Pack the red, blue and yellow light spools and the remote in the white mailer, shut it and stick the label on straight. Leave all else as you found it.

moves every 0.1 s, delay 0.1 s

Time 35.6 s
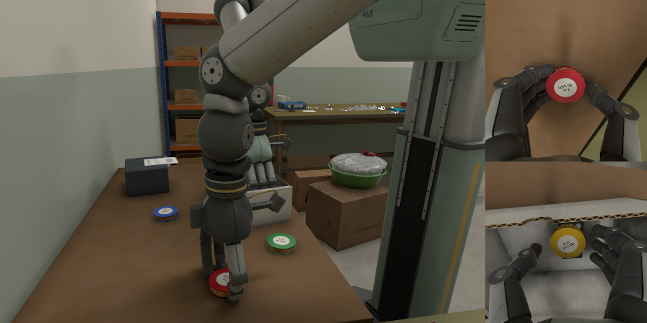C517 R506566426500600500533500406071t500455645i523544646m500544647r477544646e494459488 L495579353500600500533500406050t500534645i523474646m500466647r477473646e552461337

R505445503501496504500e497463501
R509442504502494508500e502447491
R509441504502495508500e507439488
R506442504502497506500e511436494 L501497500
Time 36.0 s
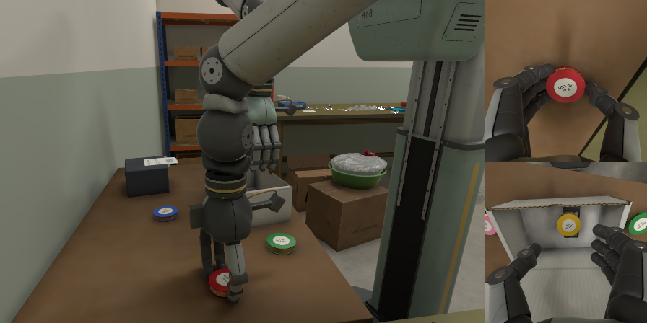C517 R509545427492600501538504408072t500454645i523545646m500544647r477544646e494438486 L495579353500600500533500406050t500534645i523474646m500466647r477473646e552461337

R501442503e515437501 L502486501
R495441502501499499500e514448511 L505474502
R488442500500500496500e509465519 L518465506
R482446498499501494500e510468520 L533463511
